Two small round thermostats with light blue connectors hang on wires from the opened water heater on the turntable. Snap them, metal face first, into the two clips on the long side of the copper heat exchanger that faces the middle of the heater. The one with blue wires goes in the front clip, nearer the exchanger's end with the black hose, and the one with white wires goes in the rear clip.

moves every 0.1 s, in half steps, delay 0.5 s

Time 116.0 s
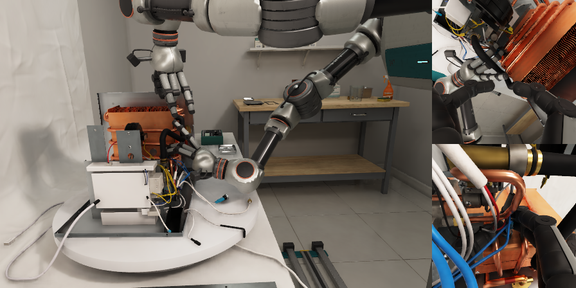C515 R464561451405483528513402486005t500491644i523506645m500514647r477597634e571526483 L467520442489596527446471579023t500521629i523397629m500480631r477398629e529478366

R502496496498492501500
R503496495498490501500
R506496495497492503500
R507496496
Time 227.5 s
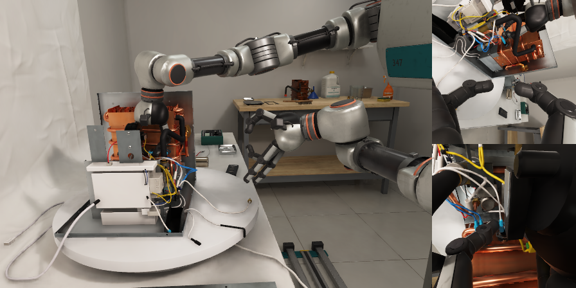C515 R453555447486598512401487493011t500485644i523578645m500513647r477578645e536492482 L518543425415527546500414551027t500523629i523398630m500478631r477398629e582532316

L448518543495488504500
L452518534497492504500
L468516522498494501500
L486510507
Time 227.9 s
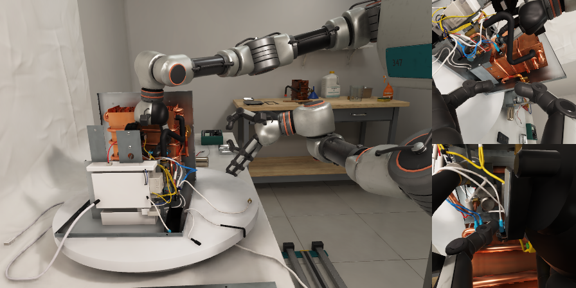C515 R453555447486598512401487493011t500485644i523578645m500513647r477578645e536492482 L506544441407523529497417556027t500523629i523398630m500478631r477398629e575535342

hold
hold
hold
Rt500506498m500487494
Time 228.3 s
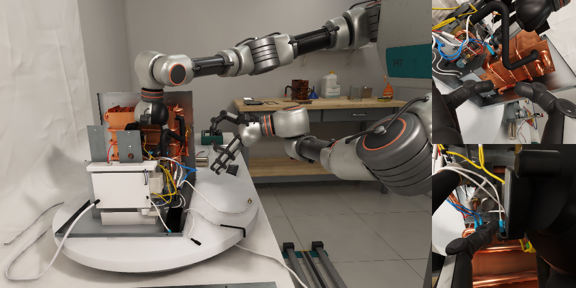C515 R453555447486598512401487493011t500485644i523578645m500513647r477578645e536492482 L495547451404519520496419558027t500523629i523398630m500478631r477398629e573534359

hold
hold
L498502501
hold
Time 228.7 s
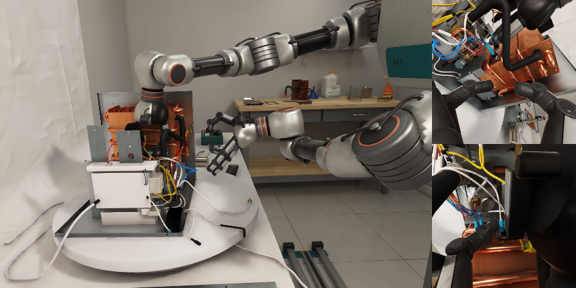C515 R453555447486598512401487493011t500485644i523578645m500513647r477578645e536492482 L493548452404519518495419559027t500523629i523398630m500478631r477398629e573533361

L500500500
hold
hold
R500502500504500500500
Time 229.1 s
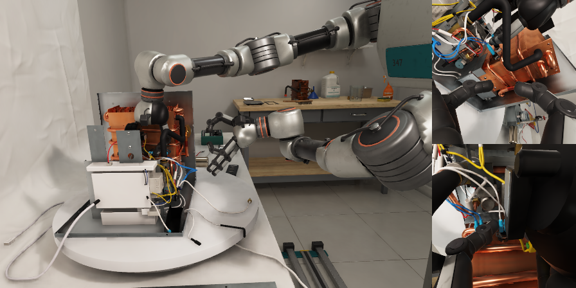C515 R453555447486598512401487493010t500484645i523578645m500512646r477578645e536492482 L493548452404520518495419559027t500523629i523398630m500478631r477398629e573533361

R499504503507500501500
R498504501507500501500
R500506500507500501500
R500504500507500501500
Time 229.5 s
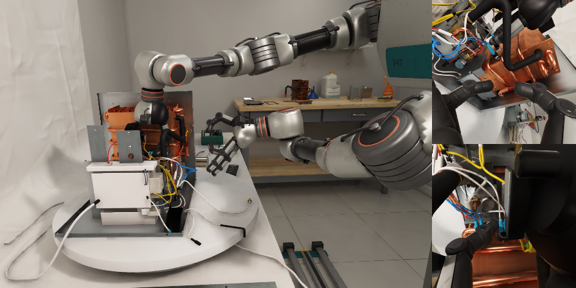C515 R453555447486598512401487493010t500484645i523578645m500512646r477578645e536492482 L493548452404520518495419559027t500523629i523398630m500478631r477398629e573533361

R500506500509500500500
hold
hold
hold
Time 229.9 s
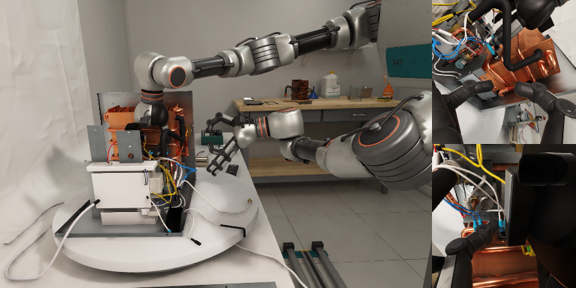C515 R453556448486598516401487493010t500484645i523578645m500512646r477578645e536492480 L493548452404520518495419559027t500523629i523398630m500478631r477398629e573533361

R502504499502498499500
R502504499500498500500
R500504500500498500500
R500504500498498501500
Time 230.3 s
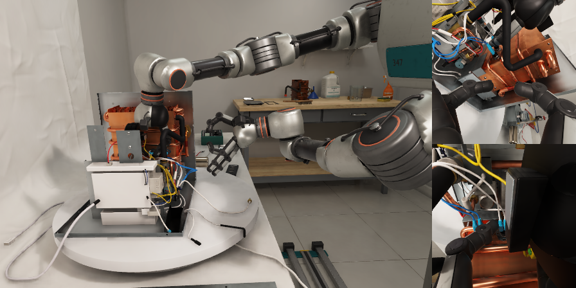C515 R453556448485597519401486493010t500484645i523578645m500512646r477578645e536492478 L493548452404520518495419559027t500523629i523398630m500478631r477398629e573533361

R500502500498498501500
R500502500498498501500
hold
hold
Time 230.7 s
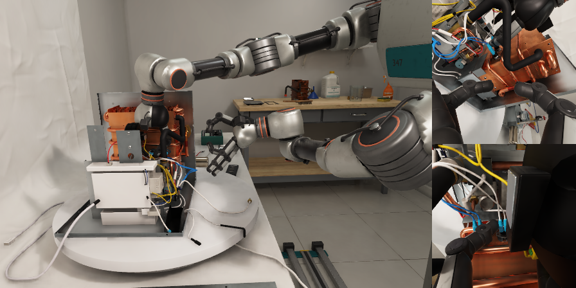C515 R453556448485597517401486493010t500484645i523578645m500512646r477578645e536492480 L493548452404520518495419559027t500523629i523398630m500478631r477398629e573533361

hold
R501498502
R501496502e498492505
R501494502
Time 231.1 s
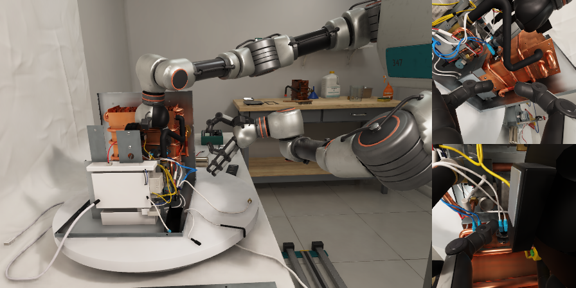C515 R453557448484598514401485492011t500484645i523578645m500512646r477578645e536493482 L493548452404520518495419559027t500523629i523398630m500478631r477398629e573533361

R501494502502500499500m500489496
R501496502
R500498504
R500498504
hold
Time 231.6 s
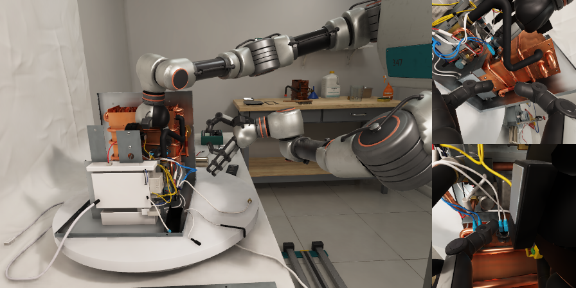C515 R453556449484598515401485492011t500484645i523578645m500512646r477578645e536492483 L493548452404520518495419559027t500523629i523398630m500478631r477398629e573533361

hold
hold
hold
hold
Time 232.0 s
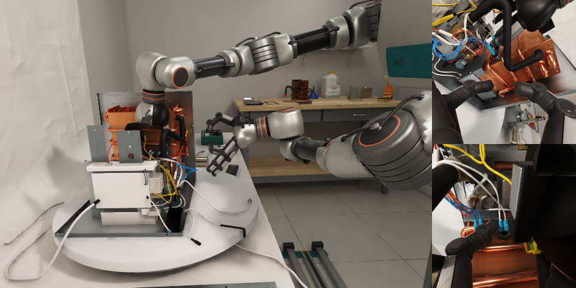C515 R453556449485598515401486492011t500484645i523578645m500513647r477578645e536492483 L493548452404520518495419558027t500523629i523398630m500478631r477398629e573533361

R499502507500498500500
hold
R498502505
R498502501
R498504501503500501500
hold
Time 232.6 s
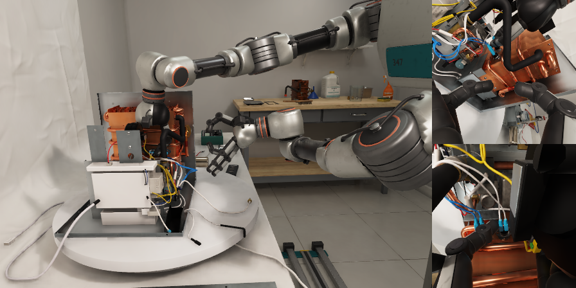C515 R453555449485598515401486492011t500484645i523578645m500513647r477578645e536492483 L493548452404520518495419558027t500523629i523398630m500478631r477398629e573533361

R499504503500500500500
hold
hold
hold
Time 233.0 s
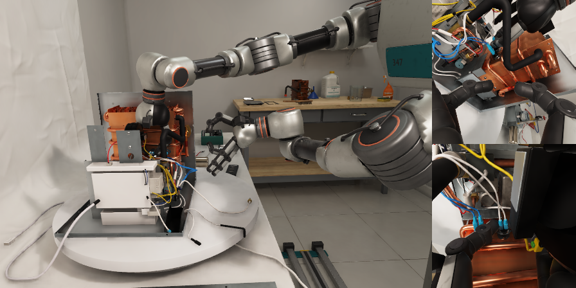C515 R453556449485598515401486491011t500484645i523578645m500512647r477578645e536492483 L493548452404520518495419559027t500523629i523398630m500478631r477398629e573533361

hold
R498504501
R498504501501500502500
R501506502
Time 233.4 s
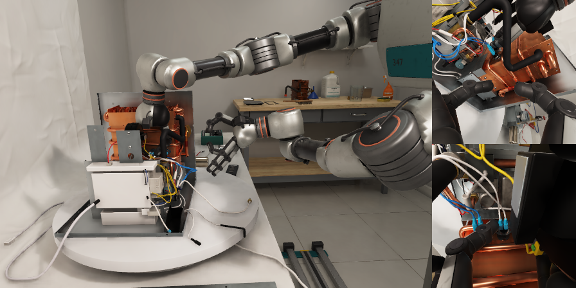C515 R453556449484597516401486490011t500484645i523578645m500512647r477578645e536492483 L493548452404520518495419559027t500523629i523398630m500478631r477398629e573533361

hold
R499504503498500501500
hold
R499504503
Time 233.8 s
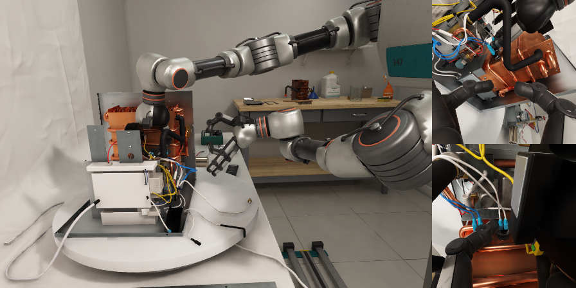C515 R453556449484597516401486491011t500484645i523578645m500512647r477578645e536492483 L493548452404520518495419559027t500523629i523398630m500478631r477398629e573533361

hold
hold
hold
R498504501501500502500
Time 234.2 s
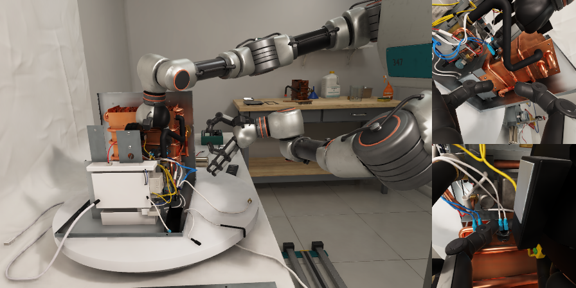C515 R453557449483597516402485491011t500484645i523578645m500513647r477578645e536492484 L493548452404520518495419558027t500523629i523398630m500478631r477398629e573533361

R498506501
hold
R501506502498502501500
R500506500499502503500
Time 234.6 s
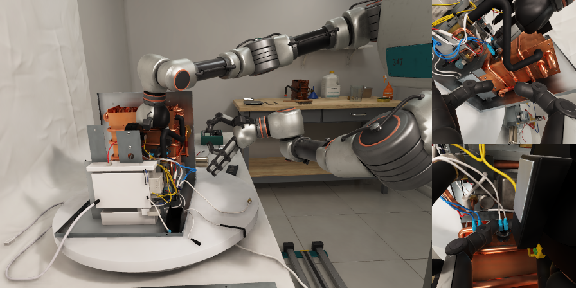C515 R453557449483597515402484491011t500484645i523578645m500513647r477578645e536493484 L493548452404520518495419559027t500523629i523398630m500478631r477398629e573533361

hold
hold
hold
hold
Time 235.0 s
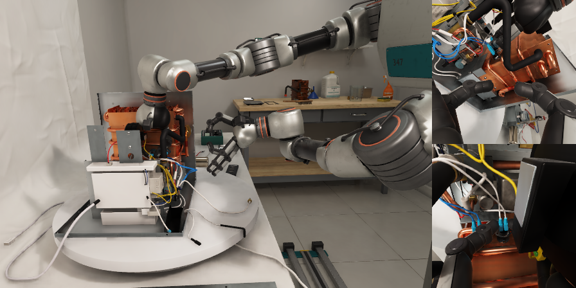C515 R453557449482597516402484491011t500484645i523578645m500513647r477578645e536493484 L493548452404520518495419559027t500523629i523398630m500478631r477398629e573533361

hold
R498506501
R498506501498500501500
R498506501
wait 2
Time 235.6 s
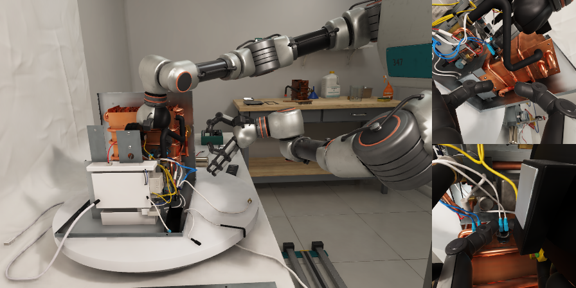C515 R453557449481597516402483492010t500484644i523578645m500513647r477578645e536493484 L493548452404520518495419559027t500523629i523398630m500478631r477398629e573533361

hold
R498502501
R498500501501500497500
R500498500503500496500
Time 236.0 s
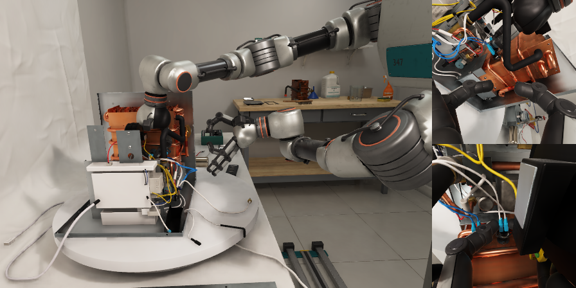C515 R453557449481597515402482492010t500484644i523578645m500513647r477578645e536493485 L493548452404520518495419559027t500523629i523398630m500478631r477398629e573533361

R500496500503500496500
R499496503503500496500
hold
R500500500
hold
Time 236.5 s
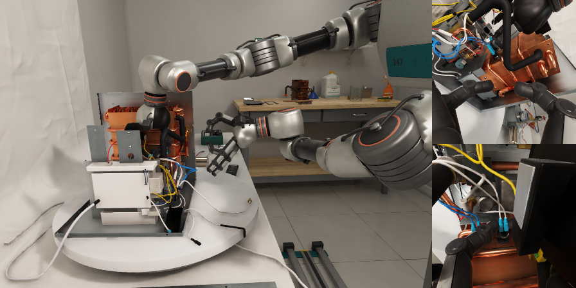C515 R453557449482597515402483492010t500484644i523578645m500513647r477578645e536493484 L493548452404520518495419559027t500523629i523398630m500478631r477398629e573533361

hold
R500502500499500503500m500488495
R500504500
R500504500499500503500
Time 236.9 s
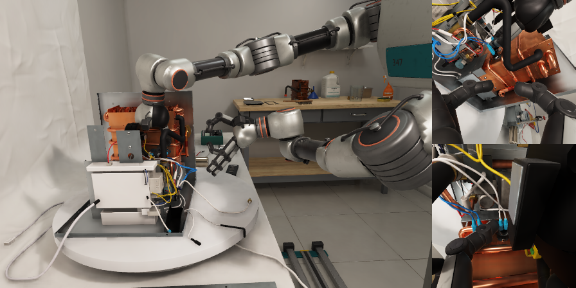C515 R453556449484597517401486491011t500484645i523578645m500513647r477578645e536492481 L493548452404520518495419559027t500523629i523398630m500478631r477398629e573533361

R500506500499500503500
R500506500499500503500
R500506500
R497506499501500502500
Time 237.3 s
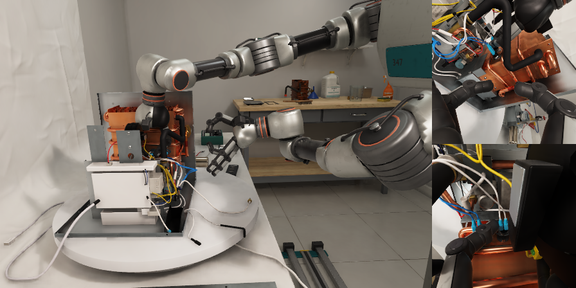C515 R453557449483597517402484492011t500484645i523578645m500513647r477578645e536492482 L493548452404520518495419559027t500523629i523398630m500478631r477398629e573533361

hold
R500506500501500502500
hold
hold
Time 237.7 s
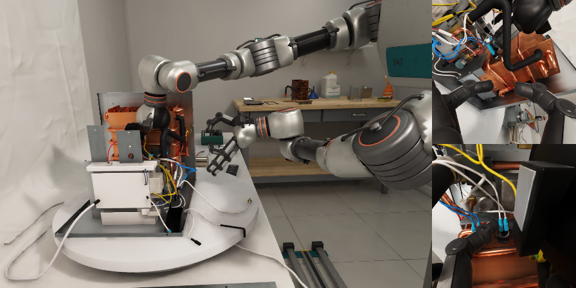C515 R453557449481597516402483492011t500484645i523578645m500513647r477578645e536493484 L493548452404520518495419559027t500523629i523398630m500478631r477398629e573533361

R499504498
hold
R498502496
R500500496501500497500
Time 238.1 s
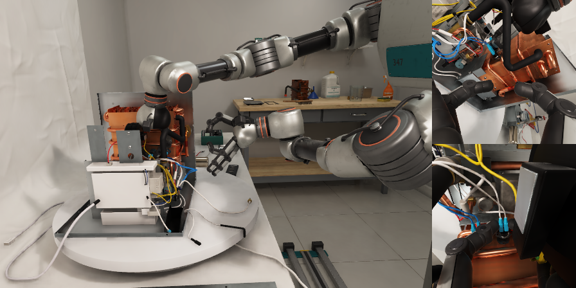C515 R453557449480597516402481492010t500484644i523578645m500513647r477578645e537494484 L493548452404520518495419559027t500523629i523398630m500478631r477398629e573533361

R500498496
R498498496501500497500
R499496498501500497500
R501496497503500496500
R501496497
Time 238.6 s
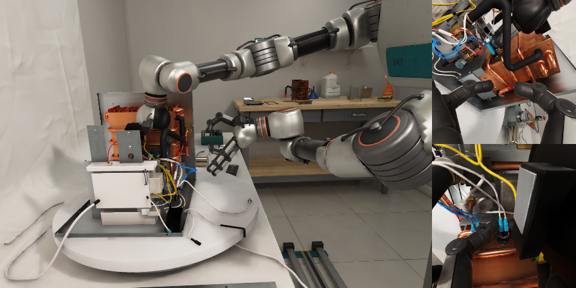C515 R453557449481597516402482492010t500484644i523578645m500513647r477578645e536494484 L493548452404520518495419559027t500523629i523398630m500478631r477398629e573533361

hold
hold
hold
R499498498
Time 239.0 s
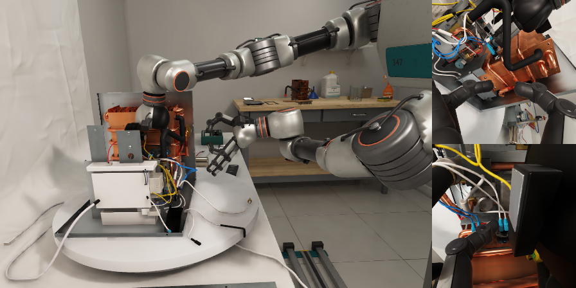C515 R453557448483597516402484493011t500484645i523578645m500513647r477578645e536493482 L493548452404520518495419559027t500523629i523398630m500478631r477398629e573533361

R497496499500498500500
R496498502499498503500
R497500504
R497504504
R496506502501500502500
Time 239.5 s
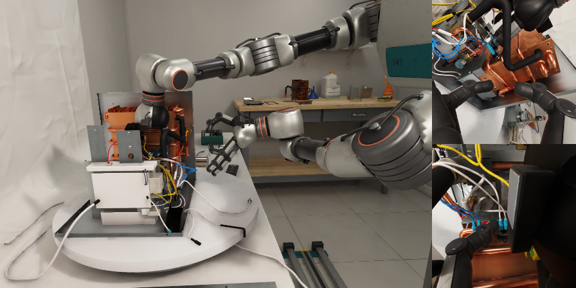C515 R453557448484597517401485493011t500484645i523578645m500513647r477578645e536492481 L493548452404520518495419559027t500523629i523398630m500478631r477398629e573533361

hold
R498504501
R498506501
R498508501
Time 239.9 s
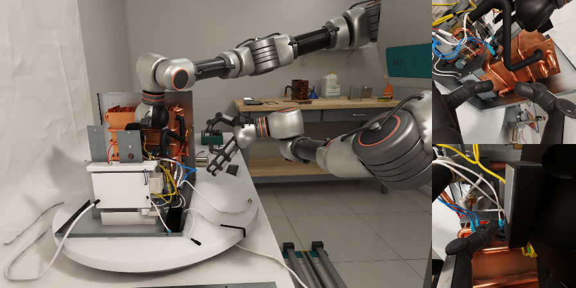C515 R452556449483597516402484492011t500484645i523578645m500513647r477578645e536492482 L493548452404520518495419559027t500523629i523398630m500478631r477398629e573533361

R498508501501500502500
hold
hold
R499506503
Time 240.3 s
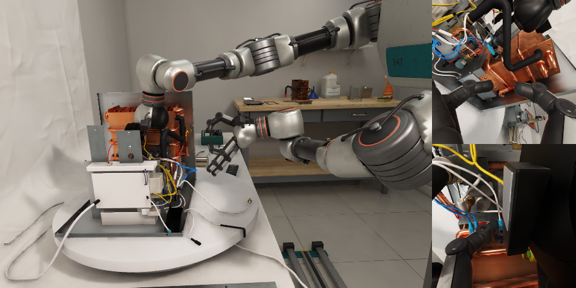C515 R452557449482597516402483492011t500484645i523578645m500512647r477578645e536493482 L493548452404520518495419559027t500523629i523398630m500478631r477398629e573533361

hold
hold
hold
Rt500508497m500485493r500501499
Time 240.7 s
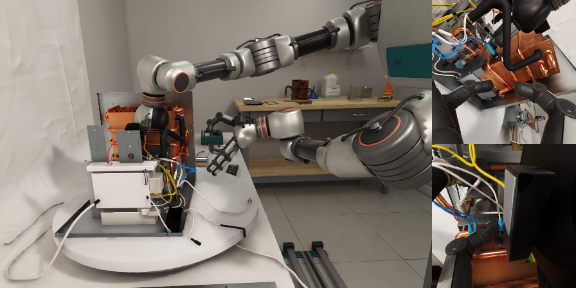C515 R452557448481597516402482492010t500484645i523578645m500512647r477578645e536493482 L493548452404520518495419559027t500523629i523398630m500478631r477398629e573533361

Rt500513495i500501500m500478489r500502499
Rt500515494m500476488r500501499
Ri500499500
Rr500499500
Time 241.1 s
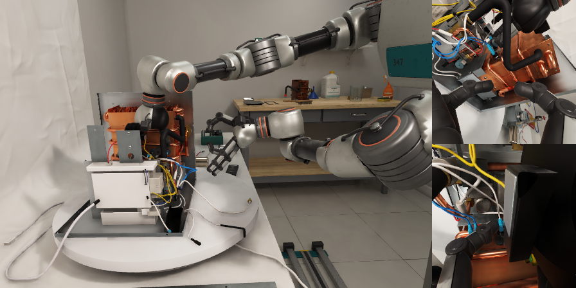C515 R452558448481597516402482492010t500484645i523578645m500512647r477578645e536493482 L493548452404520518495419559027t500523629i523398630m500478631r477398629e573533361

hold
hold
R499502498
R499500498
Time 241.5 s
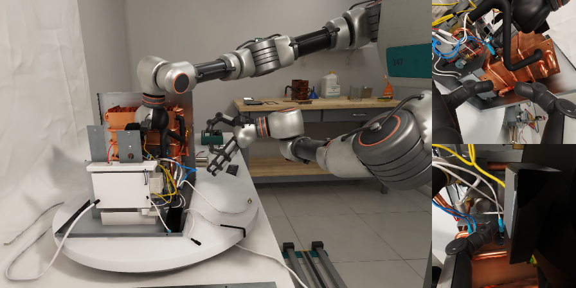C515 R452558449481597516402482492010t500484645i523579645m500512646r477579644e536493482 L493548452404520518495419559027t500523629i523398630m500478631r477398629e573533361

R500498496
R500498496501502497500
R502498495
R503496496501500497500
R505496497501500497500
hold
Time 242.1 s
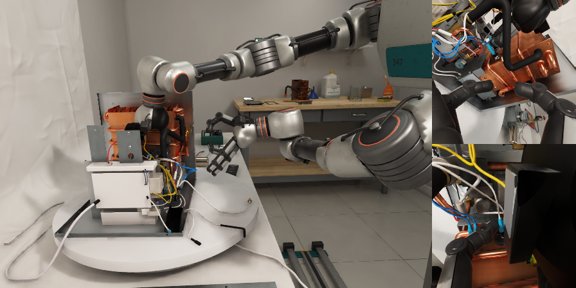C515 R452558449481597516402482492010t500484645i523577645m500512646r477578645e536493482 L493548452404520518495419559027t500523629i523398630m500478631r477398629e573533361

R503498496
R503498496502500499500
hold
R501500497
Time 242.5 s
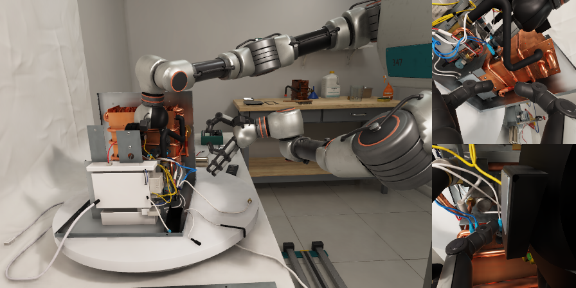C515 R452557448483597516401484493010t500484645i523577645m500512646r477578645e536493481 L493548452404520518495419559027t500523629i523398630m500478631r477398629e573533361

hold
R500500500
R498500501500498500500
R496500502
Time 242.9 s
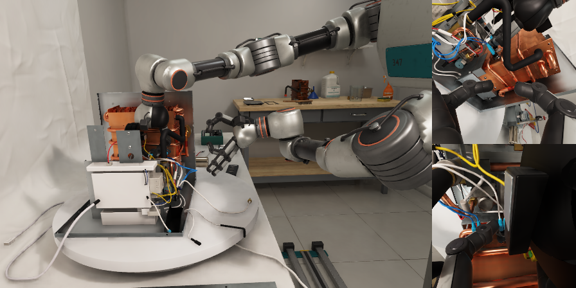C515 R452557448484597516401485494010t500484645i523578645m500512646r477578645e536492481 L493548452404520518495419559027t500523629i523398630m500478631r477398629e573533361

R497502504
R497504504
R496506502
hold
R498506501
hold
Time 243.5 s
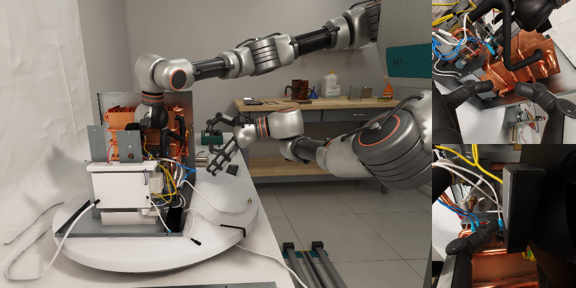C515 R452557448484598516401485493010t500484645i523578645m500512646r477578645e536492480 L493548452404520518495419559027t500523629i523398630m500478631r477398629e573533361

R498508501
R498508501
R499508503
R499510503
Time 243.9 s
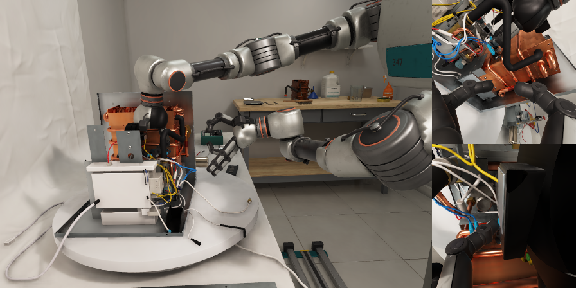C515 R452557449484597516401485493010t500484645i523578645m500512646r477578645e536492479 L493548452404520518495419559027t500523629i523398630m500478631r477398629e573533361

R498510501
hold
hold
R498508501
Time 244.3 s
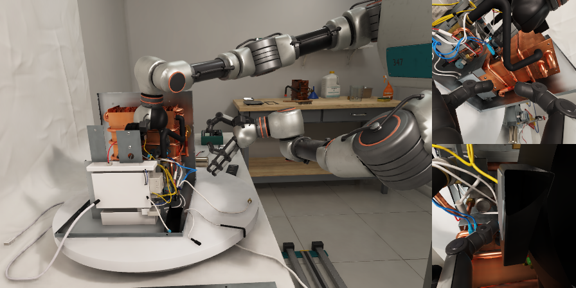C515 R452558449484597516401485493009t500484645i523578645m500512646r477578645e536493479 L493548452404520518495419559027t500523629i523398630m500478631r477398629e573533361

R500504500
R499500498
R499498498
R503498496
R503496496502500499500
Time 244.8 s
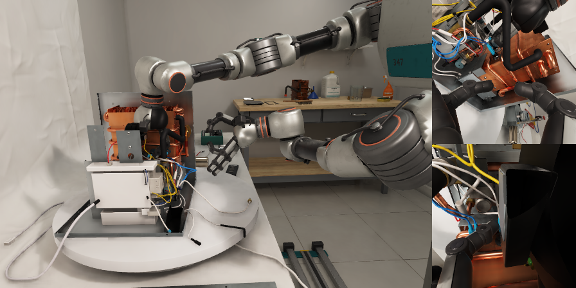C515 R452558449484597516401485493009t500484645i523578645m500512646r477578645e536493479 L493548452404520518495419559027t500523629i523398630m500478631r477398629e573533361

R503496496
R505496496
hold
hold
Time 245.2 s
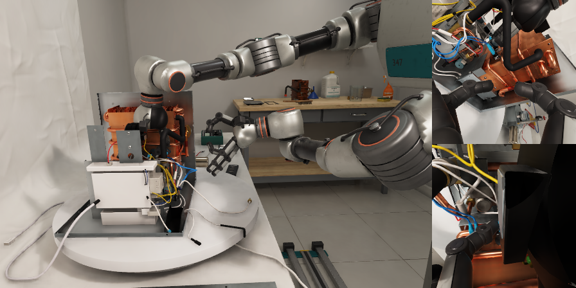C515 R452558448484597516401485493009t500484645i523578645m500512646r477578645e536493479 L493548452404520518495419559027t500523629i523398630m500478631r477398629e573533361

R501498497502500499500
hold
hold
R500500500
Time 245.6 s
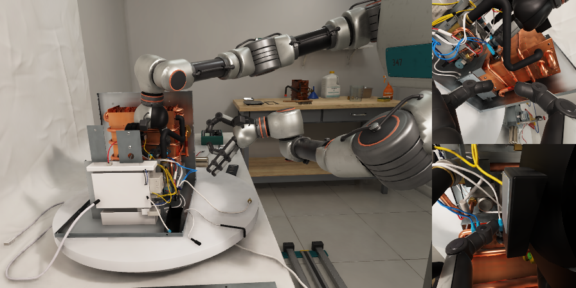C515 R452557448485598516401486493009t500484645i523578645m500512646r477578645e536493480 L493548452404520518495419559027t500523629i523398630m500478631r477398629e573533361

R498500501501498502500
R496500502502498504500
R497502504502498504500
R496504502
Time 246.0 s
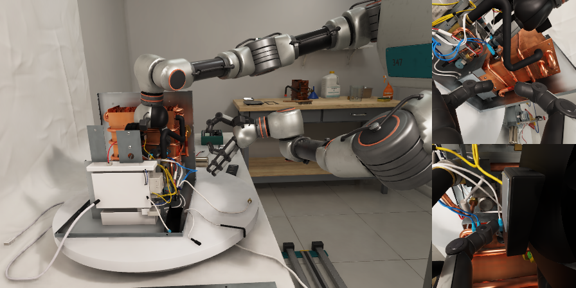C515 R452557448485598516401486494009t500484645i523578645m500512646r477578645e536492479 L493548452404520518495419559027t500523629i523398630m500478631r477398629e573533361

R498504501501500502500e498496505
R498504501499500503500
R498506501
R498508501501500502500
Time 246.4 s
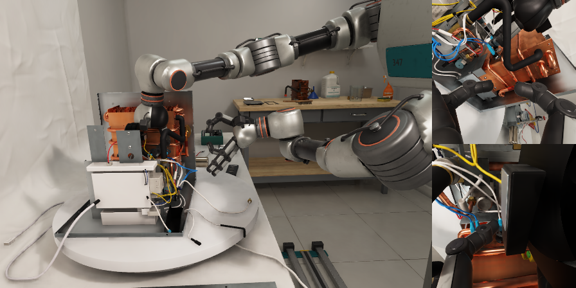C515 R452557449484597516401485493009t500484645i523578645m500512646r477578645e536493480 L493548452404520518495419559027t500523629i523398630m500478631r477398629e573533361

hold
hold
hold
Rt500514494m500480491r500500501
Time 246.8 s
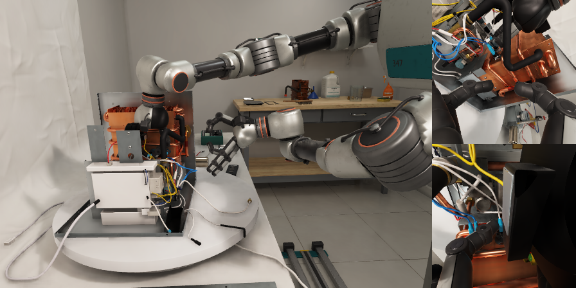C515 R452558449482597516402483492009t500484645i523578645m500512646r477578645e536492482 L493548452404520518495419559027t500523629i523398630m500478631r477398629e573534361

Rt500511496m500484494
Rt500509497m500488495
Rt500507498m500489496r500499500
Rt500506498m500491496
Rt500505498i500501500m500492497r500501499
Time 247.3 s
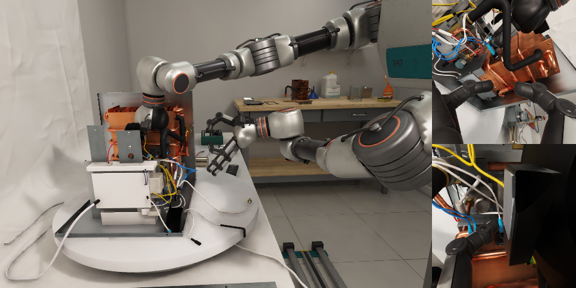C515 R452558449481597516402482493009t500484645i523578645m500512646r477578645e536493482 L493548452404520518495419559027t500523629i523398630m500478631r477398629e573534361

Ri500503499m500493497r500504498
R498506501t500504499i500505498m500494498r500505498
Ri500506497r500506497
Ri500506497r500506497
